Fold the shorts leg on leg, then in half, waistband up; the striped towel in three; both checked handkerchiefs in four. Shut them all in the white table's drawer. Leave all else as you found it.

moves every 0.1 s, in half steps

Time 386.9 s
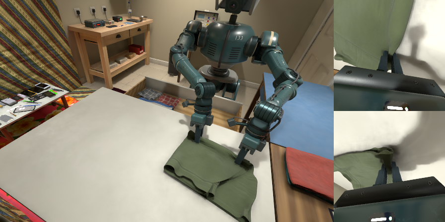C538 R546627363501595469555526580014e525568451 L581627340484596479558526577011e643574405

R496500501501500502500 L503500503500498500500
R497494503501498502500 L503494508500498500500
R496490506501496502505 L504488511500496500497
R497486510501496502500 L503484514498494501500
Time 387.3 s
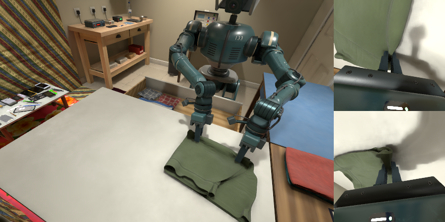C538 R546626363500595469554526580013e524567452 L582626341484596479557527578009e646574405

R497486510499496504500 L503486516498494501500
R497488510499496504505 L504488518498494501500e525494498
R498490511499494504500 L503490520498494501497e525492498
R498492513499492504500 L503490522498494501500
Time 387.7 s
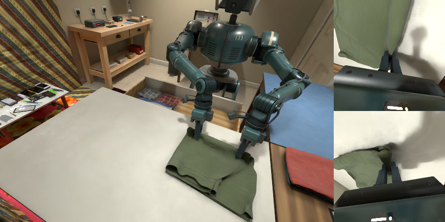C538 R545623366498595469550528582012e520565453 L582623345484596476553529580007e651572404

R497492516499492504500 L502492525500492500500
R497492516501494504500 L502492525501492502500
R495494516501494504500 L500494525499492503500
R497494516499492504500 L503496527498492501500
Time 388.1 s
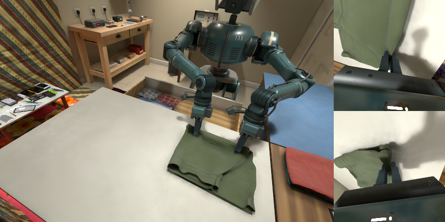C538 R545621368497595469545529584012e516564454 L583622350485596475549529582007e655573404

R496496514499494504500 L500498525498494501500
R498498511501496504500 L501498521498496501500
R499500509501496504500 L500500513500496500500
R498500507 L501500508
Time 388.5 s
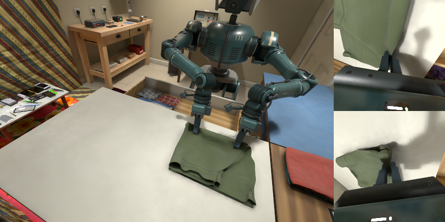C538 R544621371496595469540531586012e514563456 L583621354485595473545531584007e658573405

L499500504
hold
hold
hold
B497498500
